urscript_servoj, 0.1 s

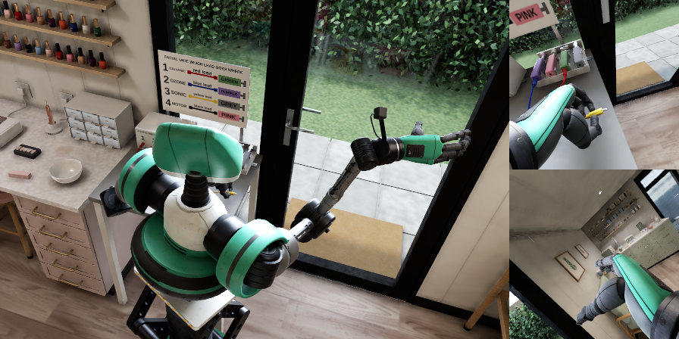R joints 73 -6 16 118 -33 -82 59, 486 -395 706, 100 0 -5, 1 -98 22, 96, tips 15 -12 123, 21 106 124, 4 106 125, -13 107 122, -28 104 102. L joints -10 41 -6 115 21 -58 64, 447 287 31, 16 -35 -93, -86 -51 5, 0, tips 18 -36 105, 19 -57 107, 7 -45 63, -10 -42 56, -22 -42 51. Torso joints 332. Base. Camera -505 -614 1294, 59 48 -65, 67 -74 6
servoj([1.2798, -0.1087, 0.2874, 2.0680, -0.5708, -1.4228, 1.0277]) # right
rq_move(0) # right
set_thumb([0.015, -0.012, 0.123]) # right
set_index([0.021, 0.106, 0.124]) # right
set_middle([0.004, 0.106, 0.125]) # right
set_ring([-0.013, 0.107, 0.122]) # right
set_little([-0.028, 0.104, 0.102]) # right
servoj([-0.1664, 0.7183, -0.0990, 2.0154, 0.3640, -1.0071, 1.1118]) # left
rq_move(255) # left
set_thumb([0.018, -0.036, 0.105]) # left
set_index([0.019, -0.057, 0.107]) # left
set_middle([0.007, -0.045, 0.063]) # left
set_ring([-0.010, -0.042, 0.056]) # left
set_little([-0.022, -0.042, 0.051]) # left
set_torso([0.332])
set_base([0.000, 0.000, 0.0000])

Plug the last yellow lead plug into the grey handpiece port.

servoj([1.2794, -0.1083, 0.2880, 2.0667, -0.5704, -1.4219, 1.0280]) # right
servoj([-0.0967, 0.6287, -0.0950, 2.0376, 0.2197, -1.1953, 1.2801]) # left
set_thumb([0.019, -0.046, 0.099]) # left
set_index([0.021, -0.046, 0.100]) # left
set_middle([0.007, -0.046, 0.061]) # left
set_ring([-0.011, -0.043, 0.054]) # left
set_little([-0.022, -0.042, 0.050]) # left
set_base([0.000, 0.000, -0.0003])
